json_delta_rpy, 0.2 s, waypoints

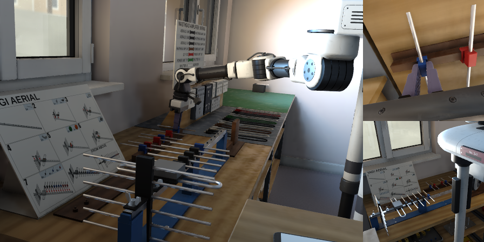R 809 -386 55, 10 0 -100, -1 100 0, 13. Base. Camera 282 1065 410, 32 -92 -21, -94 -34 6

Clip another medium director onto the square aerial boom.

{"arm": {"position": {"x": -3.2, "y": 6.2, "z": 21.0}, "rotation": {"roll": 0.0, "pitch": 0.0, "yaw": 2.0}, "grip": 0.00}}
